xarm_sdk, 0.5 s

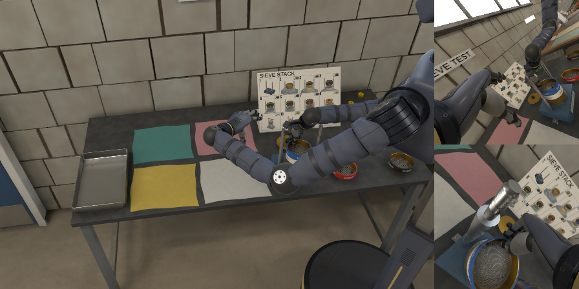R 501 -32 139, -8 5 -100, 88 -47 -10, 0, tips 15 39 124, 20 52 126, 5 52 125, -13 47 122, -27 49 109. L 552 205 331, 2 -57 -82, -3 82 -58, 96, tips 15 12 123, 21 -106 124, 4 -106 125, -13 -107 122, -28 -104 102. Base. Camera -143 1088 1324, 51 -51 -69, -73 -69 -3
right.set_servo_cartesian([500.6, -32.0, 139.1, -174.5, -0.6, 61.7])
right.set_gripper_position(0)
right.move_thumb(15.0, 38.6, 124.2)
right.move_index(20.5, 51.9, 125.9)
right.move_middle(4.8, 52.3, 125.0)
right.move_ring(-12.7, 46.6, 121.6)
right.move_little(-27.3, 49.2, 109.1)
left.set_servo_cartesian([552.2, 205.3, 331.2, -144.9, 0.0, -178.0])
left.set_gripper_position(850)
left.move_thumb(15.0, 12.0, 123.1)
left.move_index(21.1, -105.7, 124.2)
left.move_middle(4.0, -106.2, 125.3)
left.move_ring(-12.5, -106.9, 121.5)
left.move_little(-28.1, -104.4, 102.2)
base.move(0.0, 0.0, 0.0)

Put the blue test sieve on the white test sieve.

right.set_servo_cartesian([499.8, -32.3, 137.7, -174.3, -0.5, 61.6])
right.set_gripper_position(202)
right.move_thumb(14.9, 25.9, 124.3)
right.move_index(21.4, 68.3, 124.9)
right.move_middle(3.9, 67.2, 125.0)
right.move_ring(-12.6, 63.2, 121.6)
right.move_little(-27.2, 69.0, 109.0)
left.set_servo_cartesian([552.3, 205.1, 331.3, -144.9, 0.0, -178.0])
